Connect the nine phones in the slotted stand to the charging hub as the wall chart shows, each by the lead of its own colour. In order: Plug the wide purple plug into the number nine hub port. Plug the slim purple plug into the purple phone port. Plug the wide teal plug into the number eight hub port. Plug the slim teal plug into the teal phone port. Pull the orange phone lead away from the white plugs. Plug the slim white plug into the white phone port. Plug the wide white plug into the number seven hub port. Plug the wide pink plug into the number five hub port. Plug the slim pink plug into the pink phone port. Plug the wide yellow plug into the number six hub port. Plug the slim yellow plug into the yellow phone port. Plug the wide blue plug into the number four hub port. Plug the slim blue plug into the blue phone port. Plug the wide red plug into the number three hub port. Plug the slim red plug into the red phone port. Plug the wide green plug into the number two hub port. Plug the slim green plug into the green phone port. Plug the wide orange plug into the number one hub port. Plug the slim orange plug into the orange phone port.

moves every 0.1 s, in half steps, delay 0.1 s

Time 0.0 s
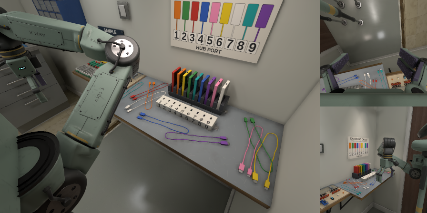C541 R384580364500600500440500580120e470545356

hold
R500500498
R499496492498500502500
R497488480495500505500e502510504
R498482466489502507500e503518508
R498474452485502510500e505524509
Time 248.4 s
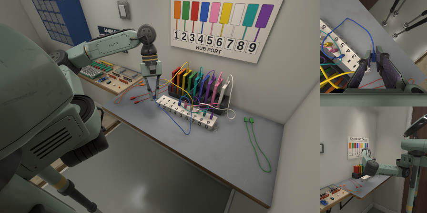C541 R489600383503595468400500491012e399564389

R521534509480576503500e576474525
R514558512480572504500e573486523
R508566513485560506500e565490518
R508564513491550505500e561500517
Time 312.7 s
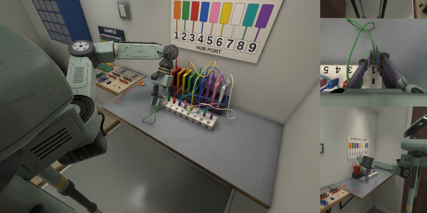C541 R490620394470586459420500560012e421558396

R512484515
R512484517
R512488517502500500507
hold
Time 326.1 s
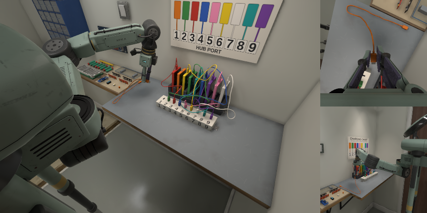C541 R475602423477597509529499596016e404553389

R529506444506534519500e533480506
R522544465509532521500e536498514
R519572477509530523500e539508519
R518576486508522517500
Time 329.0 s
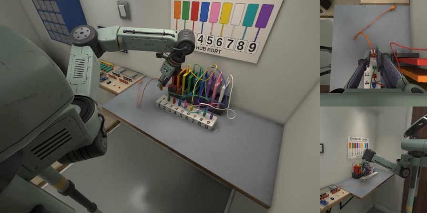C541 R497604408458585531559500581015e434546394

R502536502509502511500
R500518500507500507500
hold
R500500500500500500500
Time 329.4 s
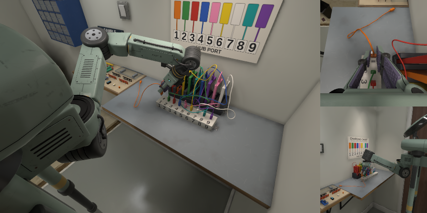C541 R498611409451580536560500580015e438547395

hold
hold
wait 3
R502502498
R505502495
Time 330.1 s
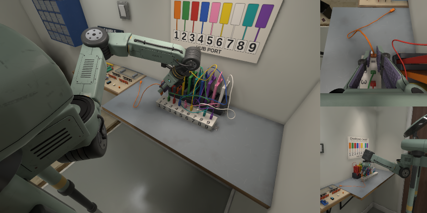C541 R498611409452580536560500580015e438547395

R507504493
R509504493
R509504493
R507506495
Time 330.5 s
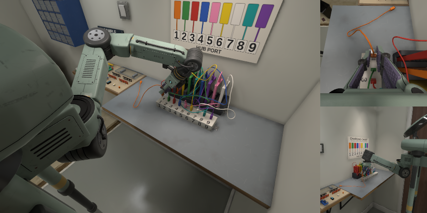C541 R499611407452580536560500580015e440548395

R505508495
R504508498
R502508498
R502510498
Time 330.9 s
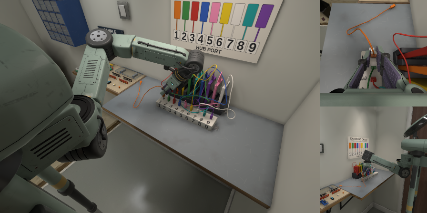C541 R500613406452580536560500580015e441549396

R502510500
R500510500
R500510500
R500512500
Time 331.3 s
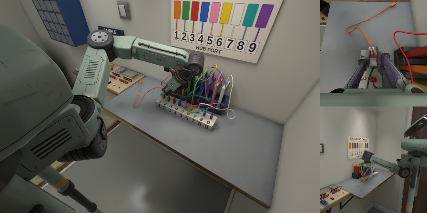C541 R501615406452580536560500580015e442550396

R500516500
R500518500
R498520500
hold
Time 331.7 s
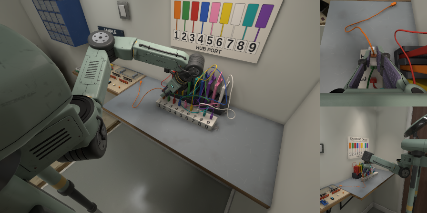C541 R501616406451579537560499580015e443551396

R500512500
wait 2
R500506500e498496498
R500502500498500498510
R500500500498500498509
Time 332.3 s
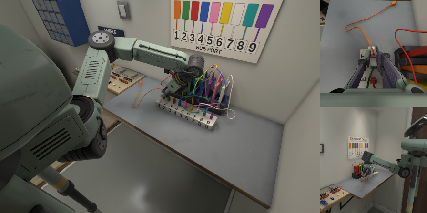C541 R501617406451579537560499580015e443551396

hold
hold
R502496500
R515484490
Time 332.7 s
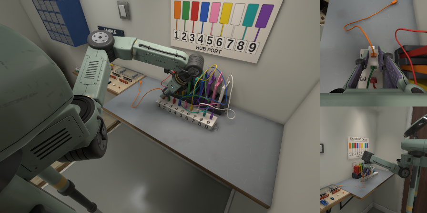C541 R501617406452580536560500580024e442550396

R528466478
R535450473495500493500
R533444476490500485500e501480492
R520444485485496480500e481482492
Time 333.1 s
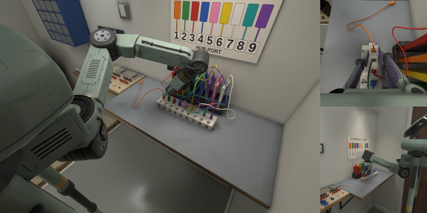C541 R506610402454581535560500580024e445548395

R505452495483488480500
R480468515488472481500
R456482532492456485500
R434488549494440485500e427504495
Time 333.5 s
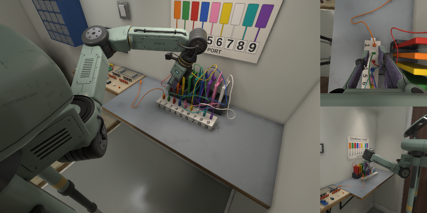C541 R506600401463590522551500586024e439546394

R417488561494426485500e416502488
R412490566498420484500e413504485
R410492572500414482500e415508483
R417500579504414481500e425510481
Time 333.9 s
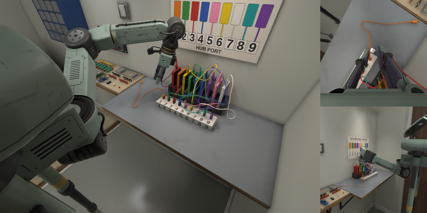C541 R490597413469595501503500600024e422547392

R428510584506416483526e439514483
R439522588508418485500e456518489
R447530593510418487500e467520494
R455536594515420490500e478522499
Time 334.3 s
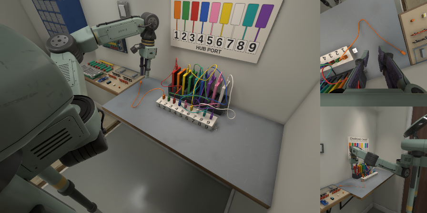C541 R473600434488599489437501577031e407552389

R458540596515420492500e484524502
R464538585515430494500e490522503
R467538577515438494500e495516505
R477542559512452497500e497518504
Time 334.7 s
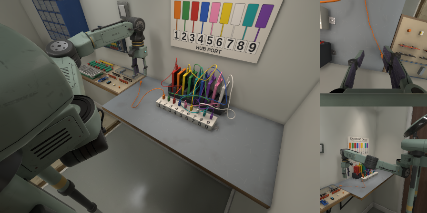C541 R465607451498600493407500537050e405555390

R485546542508468499500e499518504
R493544523506482501500
R497534508
R500518502
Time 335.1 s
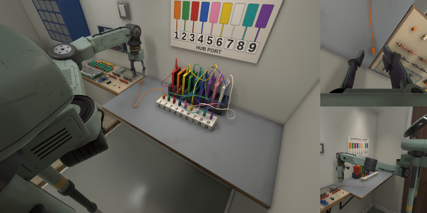C541 R461616461500600499401500511050e405559391

R500504500502500500500
hold
hold
hold
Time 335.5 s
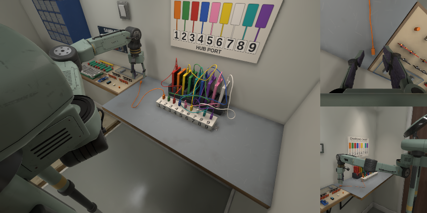C541 R461618461500600500400500510050e404560391

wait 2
R502518502500498500468
R502534502500494500500
R502542502500494500500
R502540502500496500500
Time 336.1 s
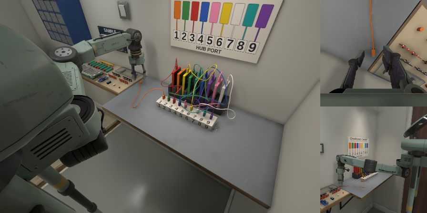C541 R462622461500600500400500508046e404562391

R502534500500496500500
R500526500
R498514500
R500504500
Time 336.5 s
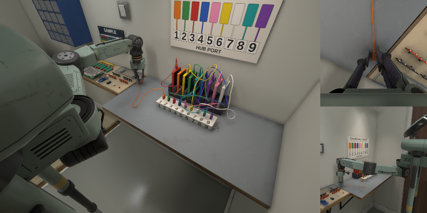C541 R462629461500600500400500505018e404566392

hold
R500500500500500500492
Re502492500
hold
hold
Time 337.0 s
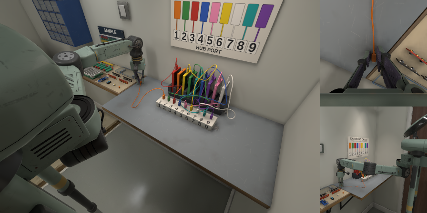C541 R462630461500600500400500505014e404566392

hold
hold
R500476500498502500497
R501452496496504501500
R505440475492510501500
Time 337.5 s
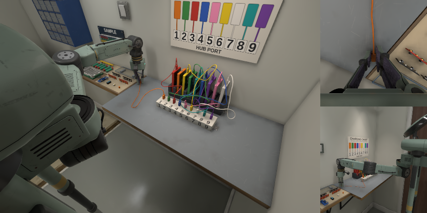C541 R462628461500600500400500506012e404565392

R510442450488514502500
R516448419484516502500e490466485
R523450394482520502500e483462480
R524454386482520504500e483468480
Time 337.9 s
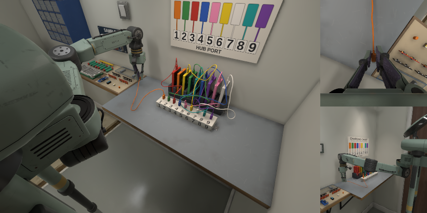C541 R464616451499600492401500515012e403559390

R524456384480520504500e488472483
R523456382480520504500e492474485
R523456382480520504500e496474486
R524462384481518506500e503478492
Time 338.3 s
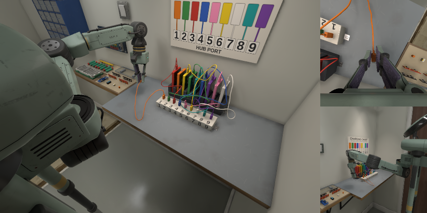C541 R469606427494598481404500530012e400552386

R526466386481518506500e509478495
R531476395481518506500e516484502
R540484402483518508500e530488510
R549494423485516508500e545494521
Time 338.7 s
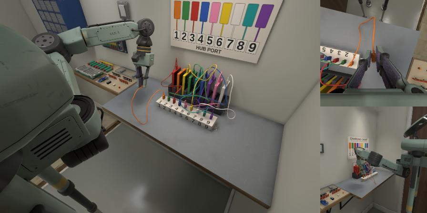C541 R474599403486594470409500542012e401547384

R553506443485516506500e554502527
R544534468485516506500
R533564490487516508500
R523580505489512507500
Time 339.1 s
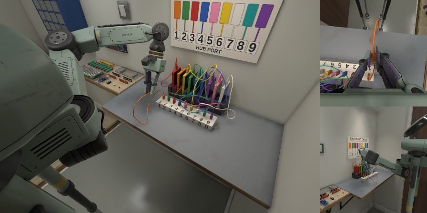C541 R484601390476590463415500553012e412548389

R518580514491510505500e534546528
R512566517
R510546515500502500500
R510520515
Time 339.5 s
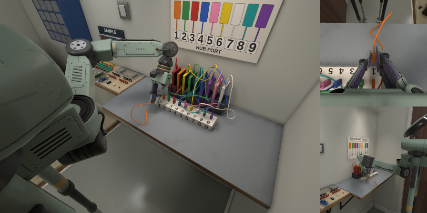C541 R489617392469586459420500560012e420558396

R512502515
R512490515
R510484515
R514484518
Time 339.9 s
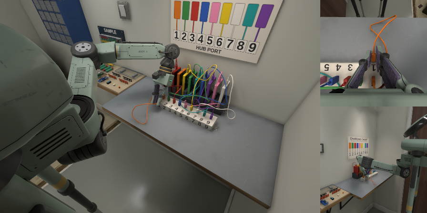C541 R491619395469586459420500560012e422560397

R512488517
R507492509
R502496504500500500490
hold
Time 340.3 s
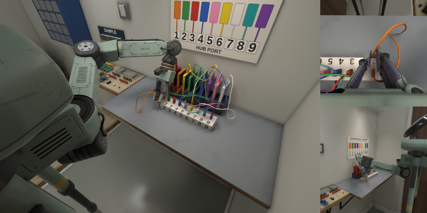C541 R493617398469586459420500560012e425559397

hold
hold
hold
hold
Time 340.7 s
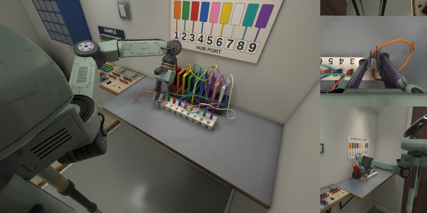C541 R493616398469586459420500560012e425559398

hold
hold
hold
R500480500502496498500
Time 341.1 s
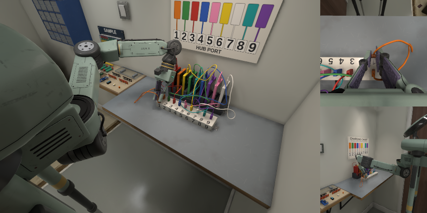C541 R493616398469586459420500560011e425559398

R500456500502490498500e493470489
R502434500502474500500e486456482
R508420499504458498500
R518406502506444497500
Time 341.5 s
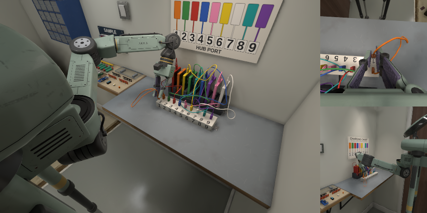C541 R493608398474587458415500552011e423554395

R529396506504434499500e481466480
R538392513498426500500e491492493
R545398521494426499500e501510504
R555408535490422497500e511516511
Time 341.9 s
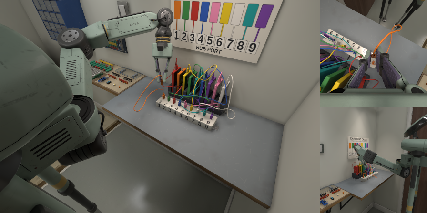C541 R499586399497588453400500507011e420547392

R562424547487422496500e522514513
R568442560487426496500e528514513
R571458568487432494500e530516512
R565478564491442493500e524518511
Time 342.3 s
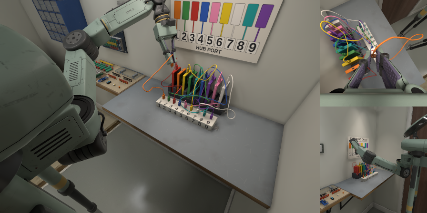C541 R511569409525584452412500453011e424549394

R556496557495450495500e518524512
R544522547498460496500e505528511
R533546536499472496500
R519564524502486498500
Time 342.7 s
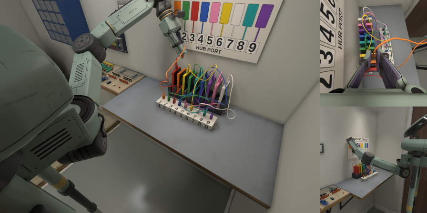C541 R523567421545581461435499424011e429553396

R510566513502494500500
R507554507500498500500
R505538505
R502518502
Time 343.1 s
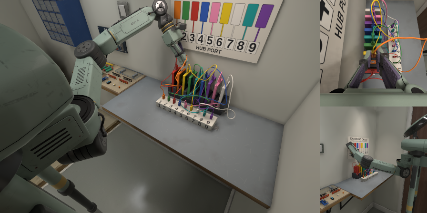C541 R526580424548580464440500420011e426560398

hold
hold
hold
hold
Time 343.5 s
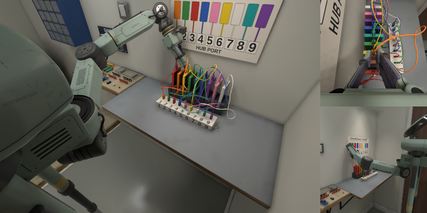C541 R527582425548580464440500420011e426561398

hold
hold
hold
hold
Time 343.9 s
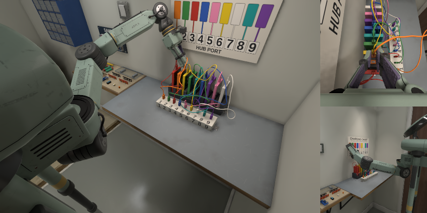C541 R527582425548580464440500420011e426561398

R498500502
R495502505
R491504507
R491504507
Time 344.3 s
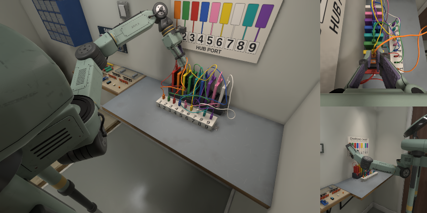C541 R526582425548580464440500420011e426562398

R491504507
R493506505e496494499
R495508505
R496506502
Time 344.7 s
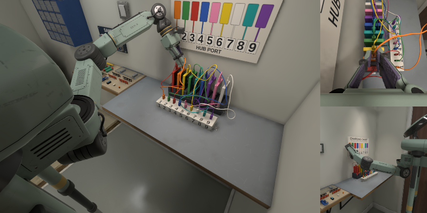C541 R524583427548580464440500420011e425562398

R496508502
R498510502
R500510500
R500510500
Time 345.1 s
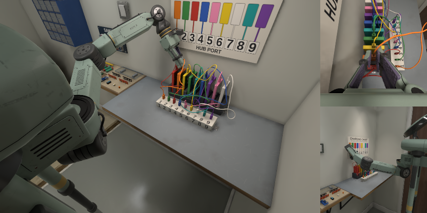C541 R524585427548580464440500420011e424562398

R500510500
R500512500
R500514500
R500518500
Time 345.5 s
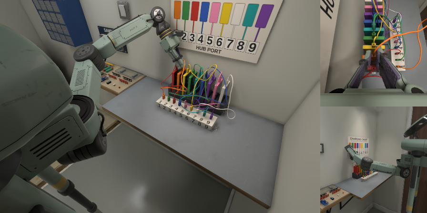C541 R524586427548580464440501420011e424563398

R500520502
R500520502
hold
hold
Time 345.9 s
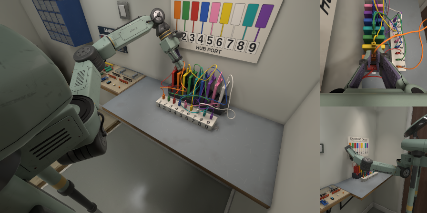C541 R524587427549580464440500420011e423564399

hold
hold
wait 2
R500508502
R500504502500500502510
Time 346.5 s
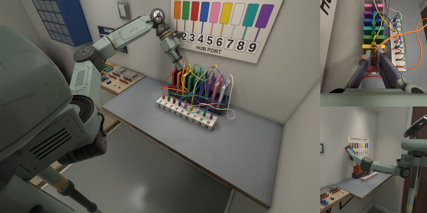C541 R524587427549580464440501420011e423564398

R502502500500500502509
hold
hold
R496496502
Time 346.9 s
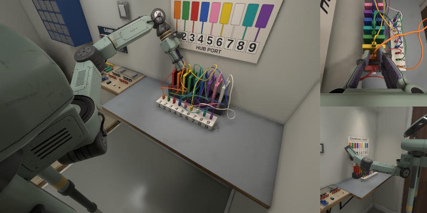C541 R524588427548580464440500420021e424564399

R485484512
R472468520
R464454521505500505500
R462446517510500513500
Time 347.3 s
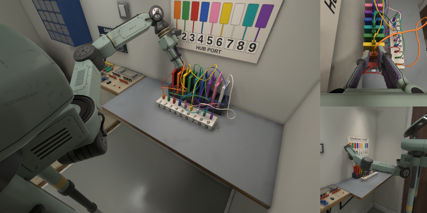C541 R521584429548580464440500420021e424563398

R466444504517504520500e514434482
R472450489519510526500
R479468464521524526500
R482488440523538523540
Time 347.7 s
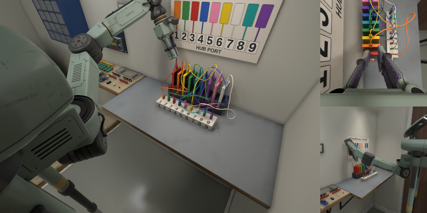C541 R513573430535589472438500422021e426551395

R481498416529552525540
R481500400534562526540e487458477
R482504389537568524540e483456474
R484506391540570517540e477464475
